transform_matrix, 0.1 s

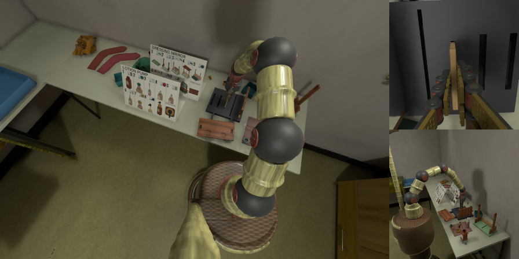R 664 -28 89, -1 1 -100, 33 94 1, 6. Base. Head 2 67. Camera 40 193 985, 39 1 -92, 3 -100 0
matrix: -0.945 0.328 -0.009 0.664 0.328 0.945 0.011 -0.028 0.012 0.007 -1.000 0.089; gripper: 0.006
base: 0.000 0.000 0.000
head: 0.028 1.166

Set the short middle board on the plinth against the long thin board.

matrix: -0.945 0.328 -0.012 0.664 0.328 0.945 0.010 -0.028 0.015 0.006 -1.000 0.099; gripper: 0.000
